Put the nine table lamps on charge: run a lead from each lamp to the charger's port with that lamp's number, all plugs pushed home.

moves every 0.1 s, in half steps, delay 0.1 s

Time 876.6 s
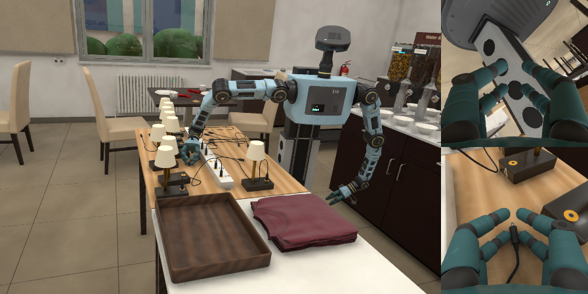C521 R472659612493547412400500508012t518485630i519513630m481516631r481484631e507572627 L686739675423563499457447427017t519517631i519483631m481484631r481517631e723629663

Rm500499500
Rr500501500
hold
hold
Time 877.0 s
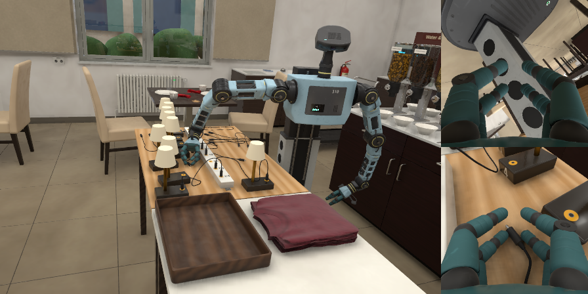C521 R472659612493547412400500508015t518484631i519516631m481516631r481483631e507572627 L686739675423563499457447427017t519517631i519483631m481484631r481517631e723629663

hold
Rt500504501i500496501m500494500r500506500
hold
Rt500505500i500496500m500494500r500503500
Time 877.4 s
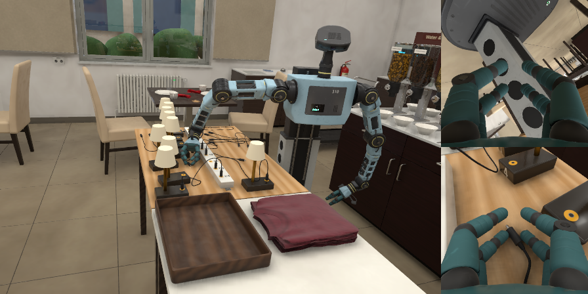C521 R472659612493547412400500508014t518485631i519515631m481515632r481484631e507572627 L686739675423563499457447427017t519517631i519483631m481484631r481517631e723629663

Rt500506499i500494499m500500499r500499499
Rt500506499i500494499r500499499
Rt500505500i500495500
Rt500504501i500496501
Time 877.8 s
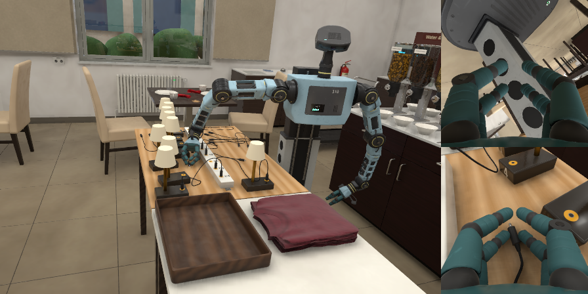C521 R472659612493547412400500508000t518493631i519508631m481513631r481485631e507572627 L686739675423563499457447427017t519517631i519483631m481484631r481517631e723629663

Rt500500499i500499499m500497499r500502499
R502500498t500501499i500498499m500496499r500504499
R505498491498498500500t500499499i500499499
R510496483496494501500t500498500i500501500m500497500r500504500
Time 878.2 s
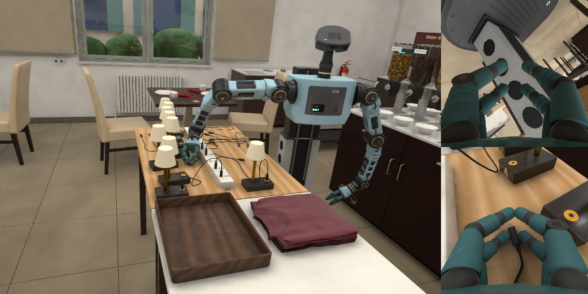C521 R472659612493547412400500508000t518493631i519507631m481513631r481486631e507572627 L686739675423563499457447427017t519517631i519483631m481484631r481517631e723629663

R517494474494488501500t500497500i500503500
R522494467492482501500r500504500
R525496459490476501500m500497500r500504500
R528498455488472498500m500496499r500505499
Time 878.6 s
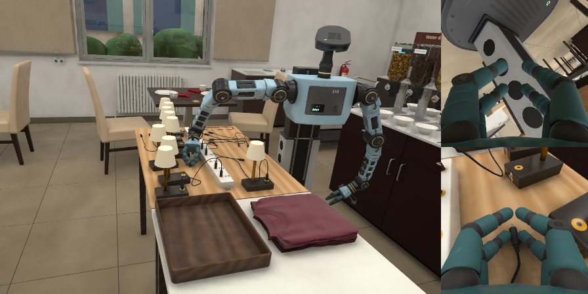C521 R475658608499544410400500501003t518490631i519510631m481512632r481487632e507572627 L686739675423563499457447427017t519517631i519483631m481484631r481517631e723629663

R528500453486468498500m500496499r500505499
R526502457486468498500
R523504465488472498500m500495499r500505499
R518504472490478499500t500491500i500508500m500504499r500496499
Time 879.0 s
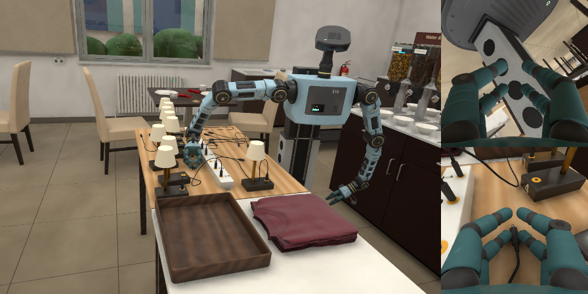C521 R479658601515537408401500484004t518490631i519510631m481512632r481488632e508575628 L686739675423563499457447427017t519517631i519483631m481484631r481517631e723629663

R512502483494486499500t500489500i500511500m500508498r500492498
Rm500509498r500490498
Rm500507499r500493499
Rm500503500r500497500
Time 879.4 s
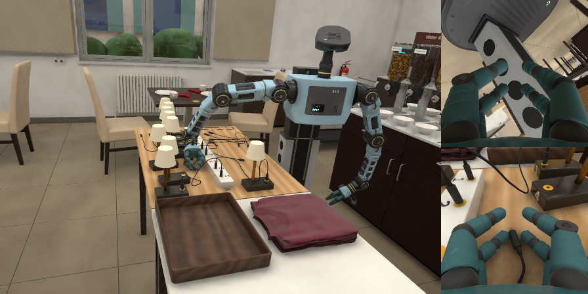C521 R481659598522534409403500477024t518480631i519520631m481519630r481481630e508577628 L686739675423563499457447427017t519517631i519483631m481484631r481517631e723629663

Rm500501501r500499501
hold
hold
R494500513498494500500
R490500527496490499500
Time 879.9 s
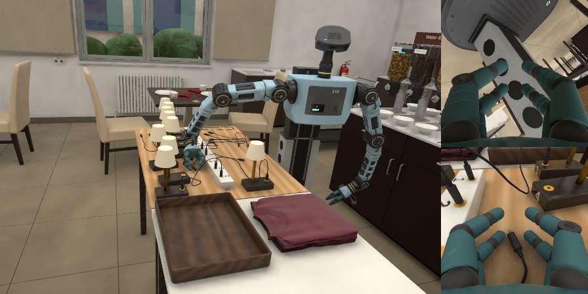C521 R481659598522534409403500476026t518479631i519521631m481521631r481479631e508578628 L686739675423563499457447427017t519517631i519483631m481484631r481517631e723629663

R490502527496490499500
R496504518
R499504506
R502502500500498500500
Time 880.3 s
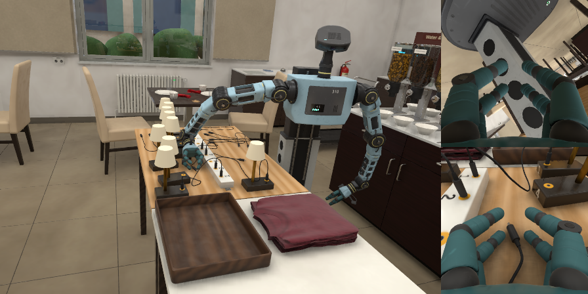C521 R480659602527533409404500472026t518479631i519521631m481521631r481479631e508582630 L686739675423563499457447427017t519517631i519483631m481484631r481517631e723629663

hold
Rt500505500i500495500m500495500r500505500
Rr500505500
Rt500505500i500495500m500495500r500505500
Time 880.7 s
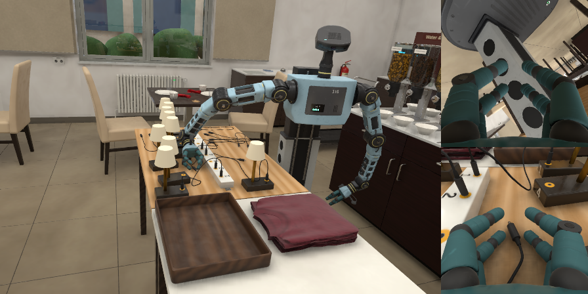C521 R480659602527533410404500471024t518480631i519520631m481521631r481479631e509583630 L686739675423563499457447427017t519517631i519483631m481484631r481517631e723629663

Rt500505500i500495500m500495500r500506500
Rt500505500i500495500m500495500r500506500
Rt500505500i500495500m500495500r500506500
Rt500505500i500495500m500495500r500507499
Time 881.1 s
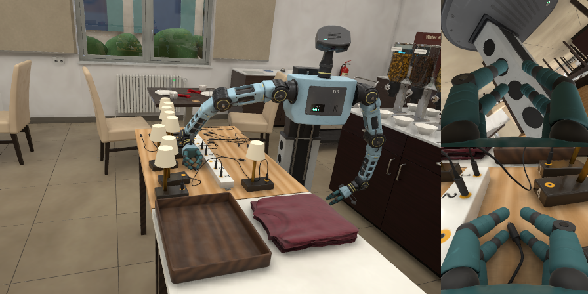C521 R480659602527533410404500471011t518487631i519514631m481515631r481485632e509583630 L686739675423563499457447427017t519517631i519483631m481484631r481517631e723629663

R500502500t500505500i500495500m500499500r500502499
Rt500505500i500495500
Rt500504500i500495500m500500499
R500500500t500497500i500501500m500497499r500505499
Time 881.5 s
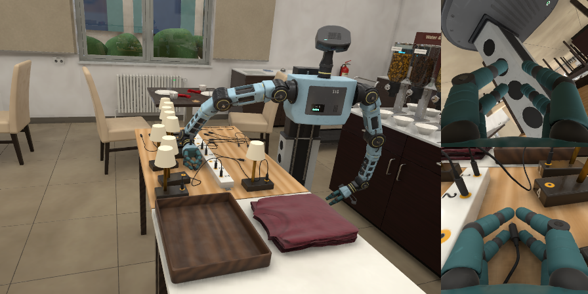C521 R480659602527532409404500471000t518493631i519509631m481513632r481486632e509583630 L686739675423563499457447427017t519517631i519483631m481484631r481517631e723629663

R502490500m500496500
R502476500m500495500r500506499
R502456500m500495499r500506499
R502444500i500501500m500494498r500507498
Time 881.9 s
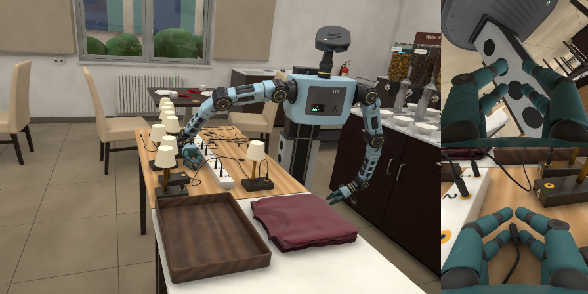C521 R480658602527533409404500471002t518491631i519509631m481513632r481487632e508581630 L686739675423563499457447427017t519517631i519483631m481484631r481517631e723629663

R502452500500500500500
Rm500493498r500508498
Rr500508497
Rm500493497
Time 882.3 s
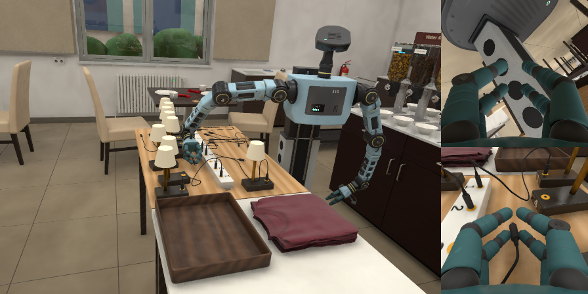C521 R480651602527533410404500471003t518490631i519510631m481513632r481487632e508574628 L686739675423563499457447427017t519517631i519483631m481484631r481517631e723629663

Rm500492497r500509497
Rr500509497
Rm500491497r500510496
R504498499502500500500m500491496
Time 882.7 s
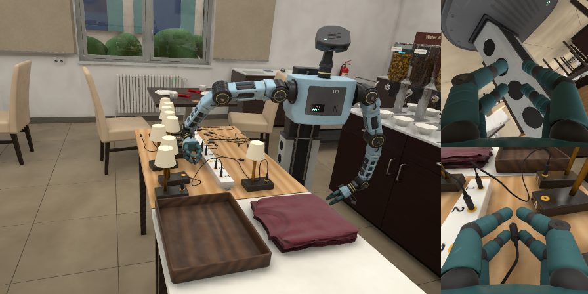C521 R480651602527533410404500471004t518490631i519510631m481512632r481488632e508574628 L686739675423563499457447427017t519517631i519483631m481484631r481517631e723629663

R514496502510500503500m500490496r500510495
R524492503517500506500r500511495
R534490502529496510500
R536488501537490513500m500489496
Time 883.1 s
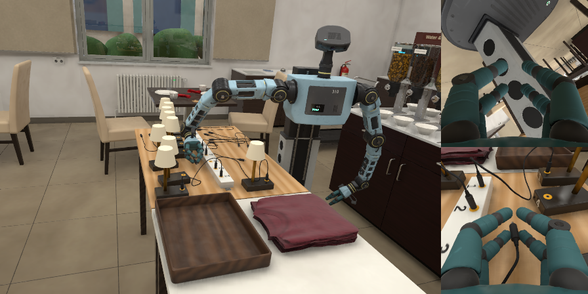C521 R482650602526540412404500471004t518490631i519510631m481512632r481488632e508568626 L686739675423563499457447427017t519517631i519483631m481484631r481517631e723629663

R534488498542484516500m500489495r500512495
R529488496542478516500m500488495
R521488497542474518500
R515488496540470517500m500488495r500513494
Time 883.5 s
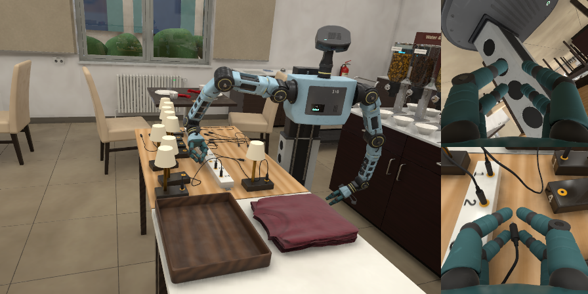C521 R487649602529561426407499463004t518490631i519510631m481512632r481488632e510554621 L686739675423563499457447427017t519517631i519483631m481484631r481517631e723629663

R506488499540468519500
R500488500538468521500m500487495
R494488503535466523500m500487494r500514494
R487488508531464524500m500486494
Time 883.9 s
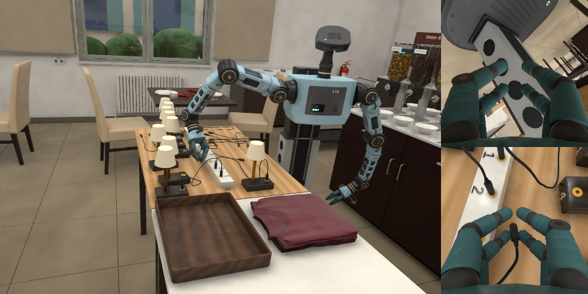C521 R487648602533577446415499447004t518490631i519510631m481512632r481488632e514546615 L686739675423563499457447427017t519517631i519483631m481484631r481517631e723629663

R478488513529462524500
R472488516525462525500m500486494r500515494
R463490517523462525500r500515493
R459490519521462527500m500485494
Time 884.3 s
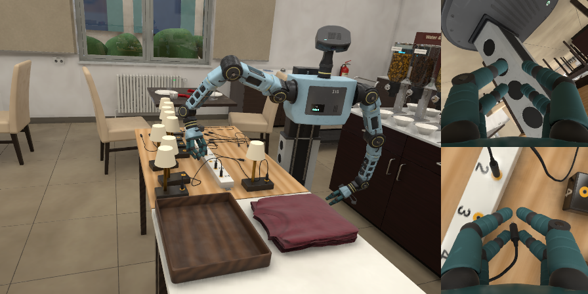C521 R483647605531588465428497431004t518490631i519510631m481512632r481488632e517542611 L686739675423563499457447427017t519517631i519483631m481484631r481517631e723629663

R457492521520460529500r500516493
R455492520518460531500m500485493
R455492520516462530500m500484493
R453490518514462532500r500517493
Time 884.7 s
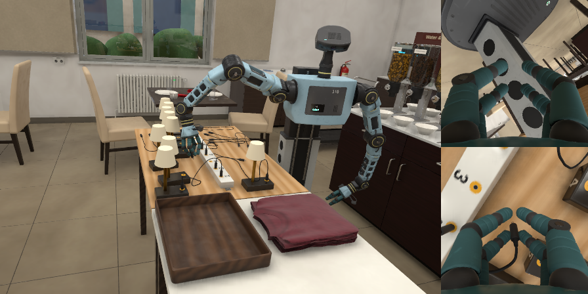C521 R477646608524595478443496418004t518490631i519510631m481512631r481488632e518542609 L686739675423563499457447427017t519517631i519483631m481484631r481517631e723629663

R456490514511464536500r500517492
R456488512511464538500
R461486509509466539500m500483493r500518492
R461486507509468539500
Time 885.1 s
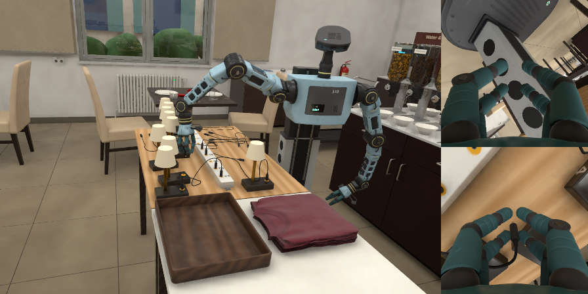C521 R469645611509599488462492408004t518490631i519510631m481512631r481488632e520540607 L686739675423563499457447427017t519517631i519483631m481484631r481517631e723629663

R461484503507468541500
R462486501505470541500m500482492r500519491
R460488497501470538500
R458492495500472534500
